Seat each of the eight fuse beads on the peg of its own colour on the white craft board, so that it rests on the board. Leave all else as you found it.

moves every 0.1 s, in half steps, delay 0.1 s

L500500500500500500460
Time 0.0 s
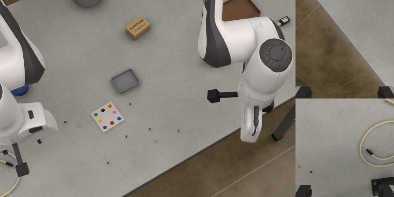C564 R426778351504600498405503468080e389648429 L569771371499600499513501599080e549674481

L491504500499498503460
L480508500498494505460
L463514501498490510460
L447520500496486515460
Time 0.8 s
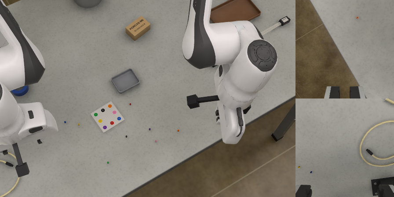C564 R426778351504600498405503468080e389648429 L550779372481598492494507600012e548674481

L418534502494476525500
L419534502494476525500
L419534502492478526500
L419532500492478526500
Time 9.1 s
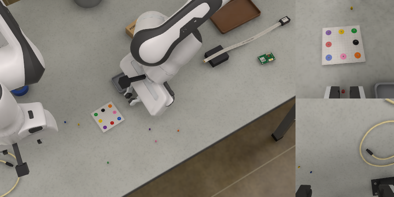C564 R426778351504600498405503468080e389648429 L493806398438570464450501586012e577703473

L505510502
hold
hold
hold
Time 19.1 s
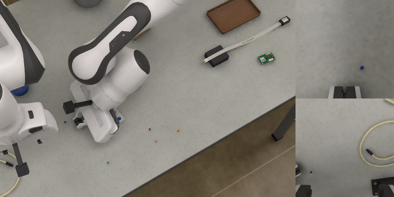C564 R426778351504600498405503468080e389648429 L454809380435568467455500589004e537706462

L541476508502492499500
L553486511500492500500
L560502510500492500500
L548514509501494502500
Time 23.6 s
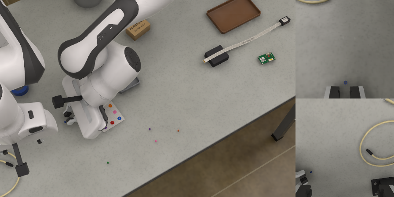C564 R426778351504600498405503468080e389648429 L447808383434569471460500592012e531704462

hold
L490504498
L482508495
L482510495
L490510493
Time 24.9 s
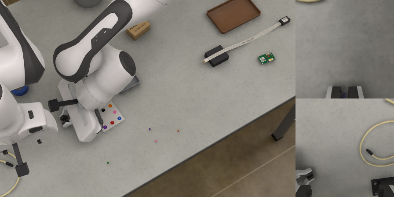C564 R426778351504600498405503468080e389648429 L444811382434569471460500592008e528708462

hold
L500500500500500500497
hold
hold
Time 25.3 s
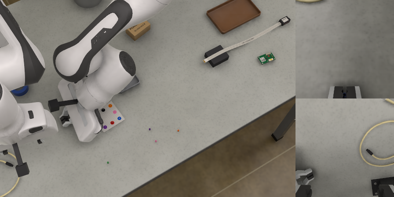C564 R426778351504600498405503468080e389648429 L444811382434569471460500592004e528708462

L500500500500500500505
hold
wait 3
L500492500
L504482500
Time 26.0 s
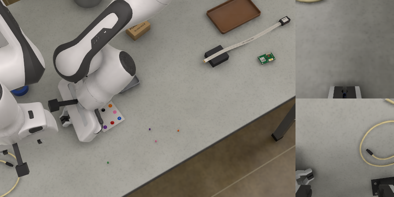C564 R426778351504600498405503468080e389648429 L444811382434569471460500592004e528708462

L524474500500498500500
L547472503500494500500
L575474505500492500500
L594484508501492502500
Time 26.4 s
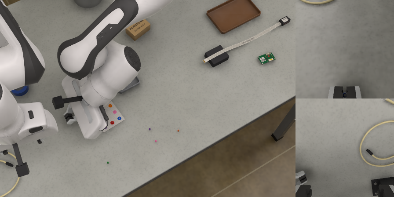C564 R426778351504600498405503468080e389648429 L451805383435569468457501590004e537702463

L604494507501490502500
L604502507503490501500
L594510508503492501500
L579516506502492499500
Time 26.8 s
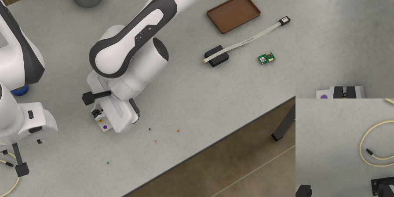C564 R426778351504600498405503468080e389648429 L471804384437569464451501587004e552701465

L555518506500494500500
L532516503
L516514501
L504510500
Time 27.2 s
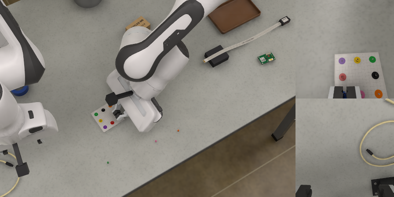C564 R426778351504600498405503468080e389648429 L483807385438569461447500585004e563704466

L502506499
L500502500500498500500
hold
hold
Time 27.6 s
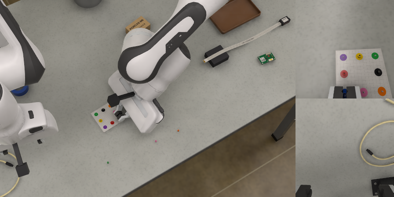C564 R426778351504600498405503468080e389648429 L484809385439569461447500585004e564706466

hold
hold
L500502500
L500504500
L500506500
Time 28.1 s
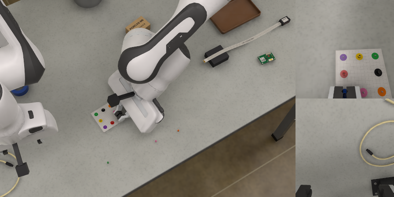C564 R426778351504600498405503468080e389648429 L484809385439569461447500585004e564706466

L499506498
L500506500
L500506500
L500504500
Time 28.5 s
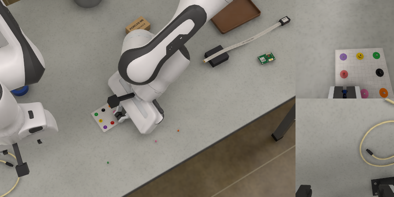C564 R426778351504600498405503468080e389648429 L484810385439569461447500585004e564707466

hold
hold
hold
hold
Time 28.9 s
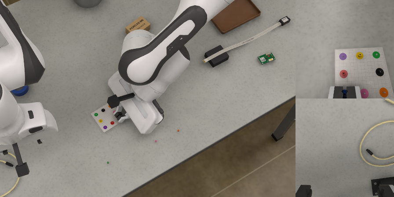C564 R426778351504600498405503468080e389648429 L484810385439569461447500585004e564708466

hold
hold
hold
hold
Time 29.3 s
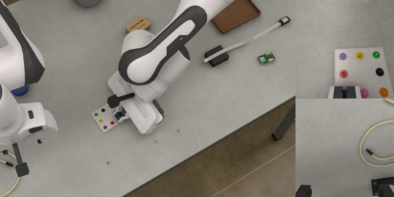C564 R426778351504600498405503468080e389648429 L484810385439569461447500585004e564708466

L500502500500500500510
L500502500500500500508
hold
hold
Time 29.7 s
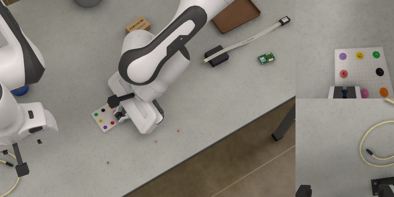C564 R426778351504600498405503468080e389648429 L484810385439569461447500585010e564708466

hold
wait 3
L500492500
L504482498
L517474494500496500500
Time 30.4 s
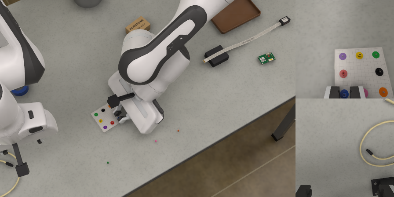C564 R426778351504600498405503468080e389648429 L484809385439569461447500585012e564708466

L535472491502492499500
L560478486502486499500
L577486480500484500500
L583502480500482500500
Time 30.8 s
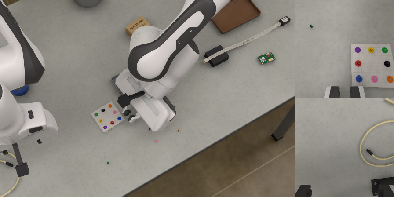C564 R426778351504600498405503468080e389648429 L496804382443569456439500579012e569702470

L572508480500484500500
L555518486500488500500
L535518491498492501500
L516516497
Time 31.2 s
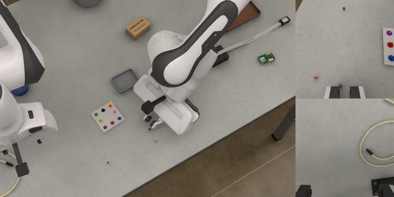C564 R426778351504600498405503468080e389648429 L508807379447569451432500573012e575706471

L505508498
hold
hold
hold
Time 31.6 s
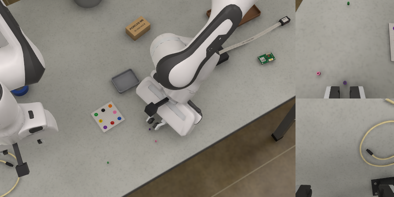C564 R426778351504600498405503468080e389648429 L509808378447569450431500573012e578710471

L493504494
L486508489
L486510489
L494510492
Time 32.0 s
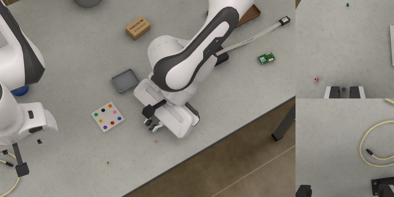C564 R426778351504600498405503468080e389648429 L507809377447569450431500573012e576710470

L497510497
L499506498
L502504499
hold
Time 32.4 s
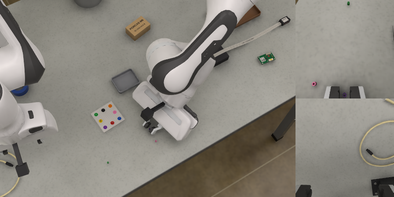C564 R426778351504600498405503468080e389648429 L507811376447569450431500573012e575712469

L500500500
L499498498500500500497
hold
hold
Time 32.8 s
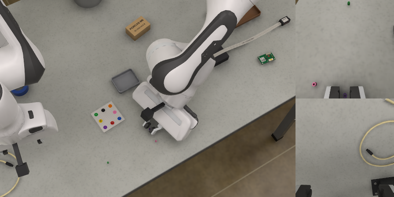C564 R426778351504600498405503468080e389648429 L507811376447569450431500573011e575712469

L501500502500500500497
hold
hold
hold
L500500500500500500497
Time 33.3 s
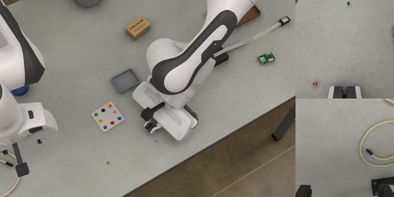C564 R426778351504600498405503468080e389648429 L507811376447569450431500573004e575712469

hold
hold
L500492500500500500505
L497484499
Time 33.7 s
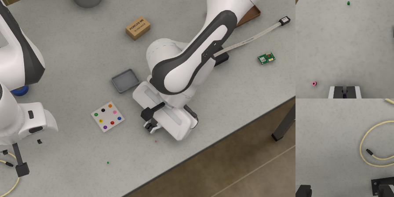C564 R426778351504600498405503468080e389648429 L507811376447569450431500573004e575712469

L482476499500504500500
L461472502502508499500
L440474503502510499500
L422480503500512500500
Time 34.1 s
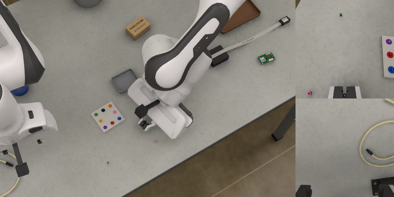C564 R426778351504600498405503468080e389648429 L501805376445569452434500575004e570705469

L414492504499514498500
L414500504499514498500
L421508505500514500500
L435514503500510500500
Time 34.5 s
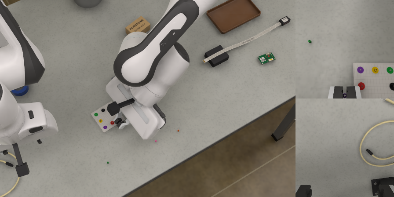C564 R426778351504600498405503468080e389648429 L482805377441569459442500582004e556701466

L457514502500506500500
L474514501498504501500
L491512500498502501500
L496510502
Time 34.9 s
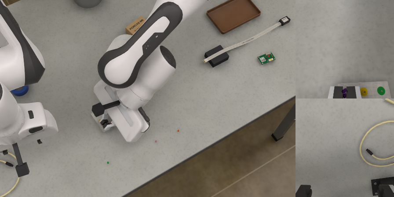C564 R426778351504600498405503468080e389648429 L474808378439569461447500584004e549703463

hold
hold
hold
L500504500
L500506500
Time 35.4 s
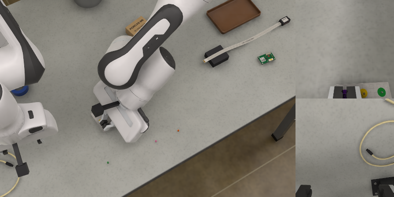C564 R426778351504600498405503468080e389648429 L474808378439569461447500585004e550705463

L500506500
L500504500
L500506500
L500506500
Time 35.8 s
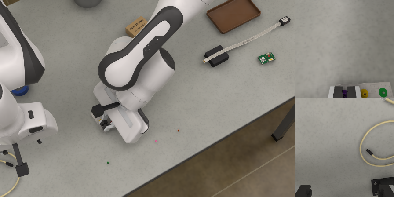C564 R426778351504600498405503468080e389648429 L474810378439569461447500585004e550706463

hold
hold
hold
hold
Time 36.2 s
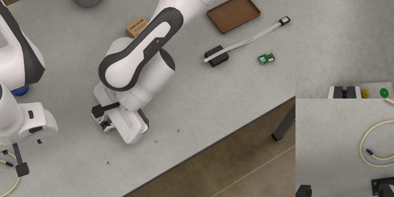C564 R426778351504600498405503468080e389648429 L474810378439569461447500585004e550707462

hold
hold
hold
hold
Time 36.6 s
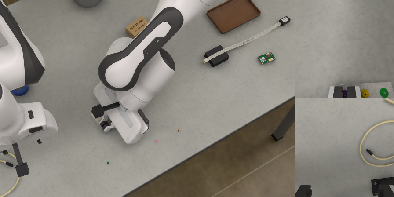C564 R426778351504600498405503468080e389648429 L474810378439569461447500585004e550707462

L500502500500500500510
L500502500500500500508
hold
hold
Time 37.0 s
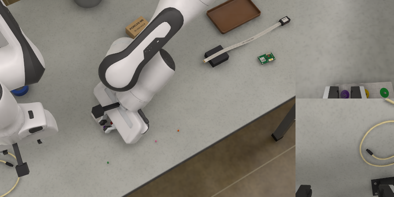C564 R426778351504600498405503468080e389648429 L474811378439569461447500585014e550707462

hold
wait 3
L500490500
L501482497
L505474482
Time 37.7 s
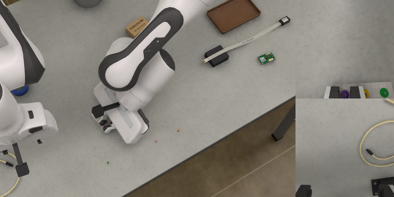C564 R426778351504600498405503468080e389648429 L474810378439569461447500585012e550706463

L508474464500498500500
L512476440500494500500
L518488424502492499500
L521498420499494498500
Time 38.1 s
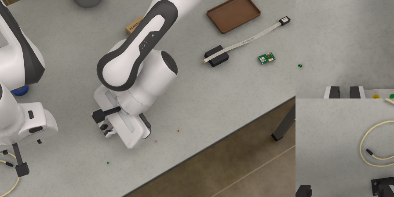C564 R426778351504600498405503468080e389648429 L475805370439568460445500583012e544701463

L517506426497494499500
L513516446497494499500
L508520465
L505516482
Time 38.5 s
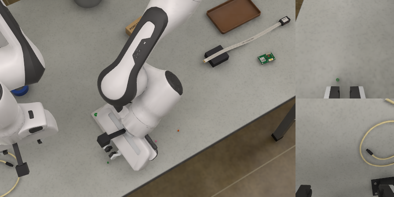C564 R426778351504600498405503468080e389648429 L479806355441569458442499581012e535706462

L502510495
L500504500500498500500
hold
L500500500
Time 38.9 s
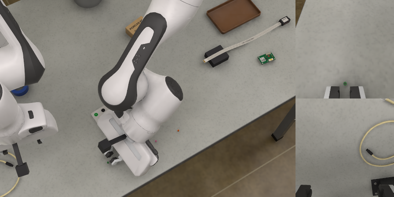C564 R426778351504600498405503468080e389648429 L479808352441569457441500581012e535709461

hold
L499502498
L493504494
L486508493
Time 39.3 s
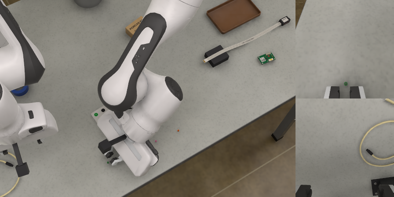C564 R426778351504600498405503468080e389648429 L479808352442569457441500581012e535710461

L486510493
L490512493
L495510498
L500508500
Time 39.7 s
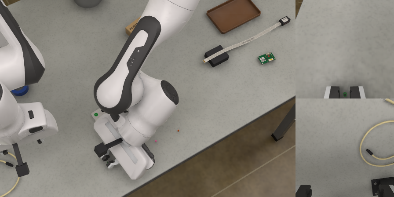C564 R426778351504600498405503468080e389648429 L477811351442569457441500581012e532713460

hold
hold
L498500501500500500497
L500500500500500500497
L500500500500500500497
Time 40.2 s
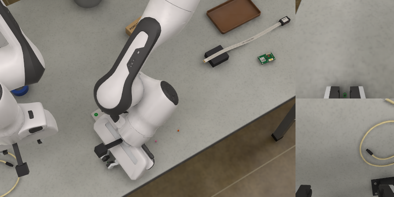C564 R426778351504600498405503468080e389648429 L477811351442569457441500581012e532714460

L500500500500500500497
hold
L500500500500500500497
hold
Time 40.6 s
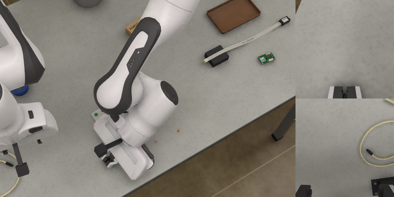C564 R426778351504600498405503468080e389648429 L477811351442569457441500581004e532714460

hold
L500500500500500500505
hold
hold
hold
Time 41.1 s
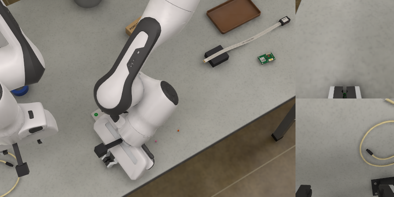C564 R426778351504600498405503468080e389648429 L477811351442569457441500581004e532714460

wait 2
L500492500
L499482503
L494474520
L489472543500502500500
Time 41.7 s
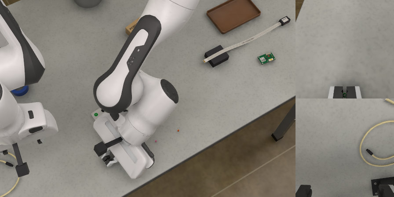C564 R426778351504600498405503468080e389648429 L477809351442569457441500581004e532712460

L481476568500504500500
L476484588502506499500
L472496598503508501500e554478508
L472504598503508501500
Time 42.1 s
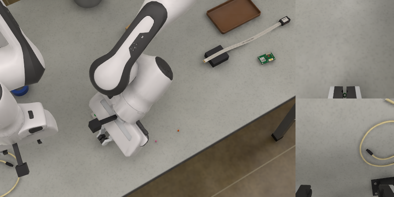C564 R426778351504600498405503468080e389648429 L472804367441569458443501582004e539703463

L475514590503506501500
L476516577503506501500
L485518553
L490516531501504502500
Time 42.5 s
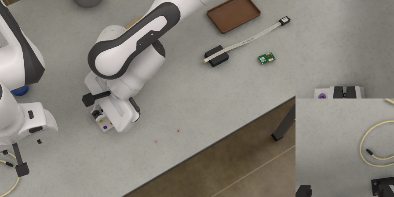C564 R426778351504600498405503468080e389648429 L467806385440569461446501584004e553708463

L496516515
L500512504
L500506500
hold
